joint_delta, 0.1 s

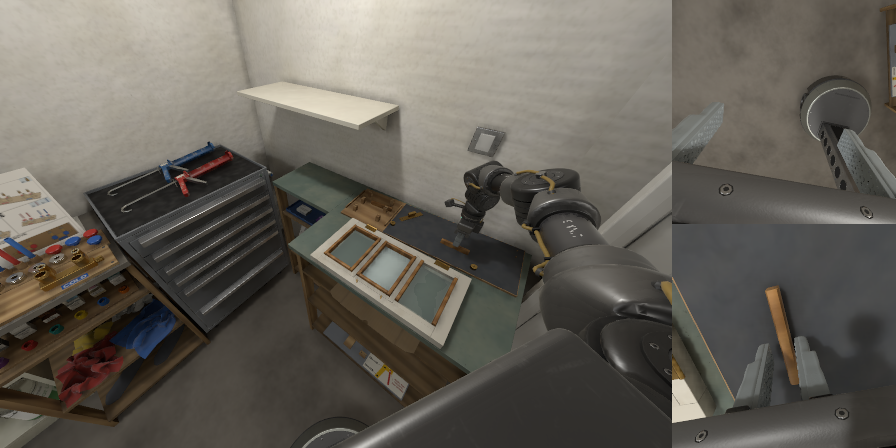R joints 81 53 -116 38 -64 22 50, 505 -672 51, -1 0 -100, 51 -86 0, 22. L joints -10 125 11 117 -72 30 128, 374 510 357, 0 0 -100, 0 -100 0, 110. Torso joints 860. Base. Head -21 43. Camera 128 -29 682, 68 -26 -68, -36 -93 0

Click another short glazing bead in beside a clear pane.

R475491503481520508501500 L503499499501499500500500
